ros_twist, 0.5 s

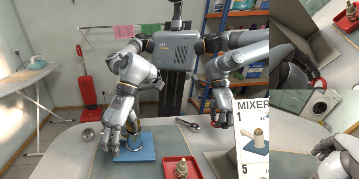R 744 -73 142, 1 1 -100, 98 -20 0, 79, tips 29 -3 124, 28 93 125, 6 93 125, -13 40 66. L 502 225 85, -1 0 -100, -92 -39 1, 19, tips 17 -27 123, 25 -61 123, 6 -65 124, -13 -42 57. Base. Camera 985 66 453, -83 -32 -46, -34 94 -4

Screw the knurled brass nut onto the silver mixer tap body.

right_twist: {linear: {x: -0.087, y: 0.000, z: -0.001}, angular: {x: 0.01, y: 0.00, z: 0.42}}
right_gripper: {position: 0.082}
right_thumb: {thumb_x: -0.017, thumb_y: -0.009, thumb_z: -0.005}
right_index: {index_x: 0.000, index_y: 0.000, index_z: 0.000}
right_middle: {middle_x: 0.000, middle_y: 0.000, middle_z: 0.000}
right_ring: {ring_x: 0.000, ring_y: 0.000, ring_z: 0.000}
left_twist: {linear: {x: -0.001, y: -0.002, z: 0.000}, angular: {x: 0.00, y: 0.00, z: 0.00}}
left_gripper: {position: 0.005}
left_thumb: {thumb_x: 0.000, thumb_y: 0.000, thumb_z: 0.000}
left_index: {index_x: 0.000, index_y: 0.000, index_z: 0.000}
left_middle: {middle_x: 0.000, middle_y: 0.000, middle_z: 0.000}
left_ring: {ring_x: 0.000, ring_y: 0.000, ring_z: 0.000}
cmd_vel: {linear: {x: -0.001, y: 0.000}, angular: {z: -0.016}}
